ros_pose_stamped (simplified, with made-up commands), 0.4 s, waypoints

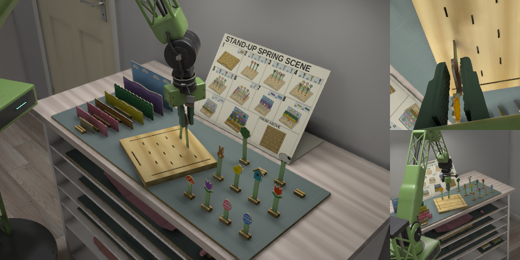R 766 152 107, 3 3 -100, -71 -70 -5, 16. Base. Camera 1149 -917 806, -27 80 -53, 95 32 1
pose: {position: {x: 0.7664, y: 0.1515, z: 0.1067}, orientation: {x: -0.923, y: 0.385, z: -0.010, w: 0.021}}
gripper: {position: 0.0160}
base: {forward: 0.0000, left: 0.0000, turn_left: 0.000}

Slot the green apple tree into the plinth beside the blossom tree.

pose: {position: {x: 0.7662, y: 0.1504, z: 0.1424}, orientation: {x: -0.923, y: 0.385, z: -0.010, w: 0.021}}
base: {forward: 0.0000, left: 0.0001, turn_left: 0.000}
